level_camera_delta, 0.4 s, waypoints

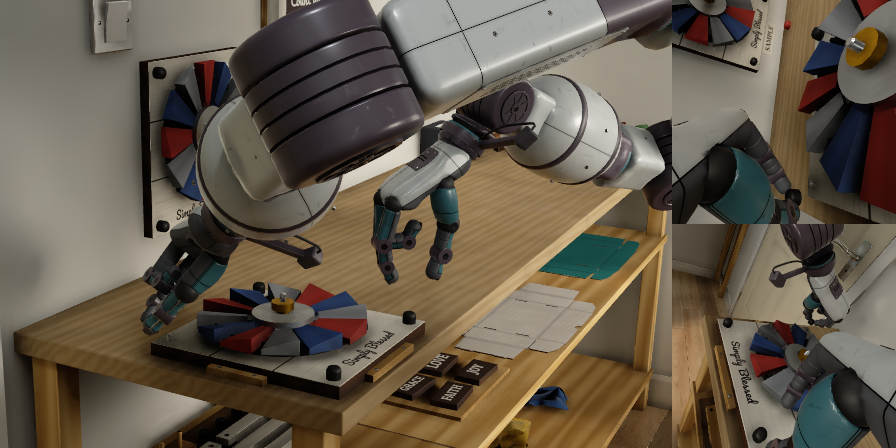R 110 438 1378, 0 100 0, -95 0 -32, 23, tips 21 28 154, 22 88 155, 9 54 93. L -219 476 1284, -58 81 -14, 28 3 -96, 1, tips 23 -43 153, 24 -74 155, 9 -54 86. Base. Camera 531, 1 27 96, 100 -2 0

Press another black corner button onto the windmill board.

R489503516497511500495t500504500i500498500m500500500 L509501503500500500499t501496499i501504500m500500500 B500500500
